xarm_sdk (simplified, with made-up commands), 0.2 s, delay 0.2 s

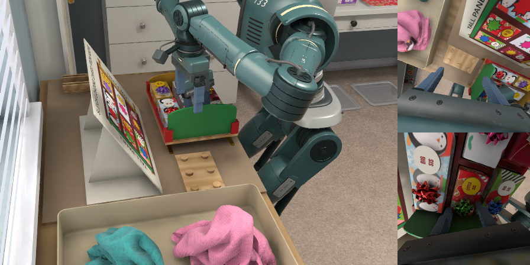R 281 103 101, -14 17 -98, -78 -62 0, 55. L 329 270 251, -1 0 -100, 34 -94 0, 90. Base. Camera 433 1240 817, -11 -82 -56, -99 11 4
right.set_servo_cartesian([281.2, 102.8, 101.1, 180.0, 12.6, -51.5])
right.set_gripper_position(426)
left.set_servo_cartesian([328.8, 270.2, 251.4, -179.7, 0.4, 19.8])
left.set_gripper_position(692)
base.move(0.0, 0.0, 0.0)

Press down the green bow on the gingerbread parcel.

right.set_servo_cartesian([282.4, 101.0, 116.0, 179.5, 6.6, -51.6])
left.set_servo_cartesian([328.9, 270.1, 251.5, -179.8, 0.4, 19.8])
base.move(0.0, -0.1, 0.0)
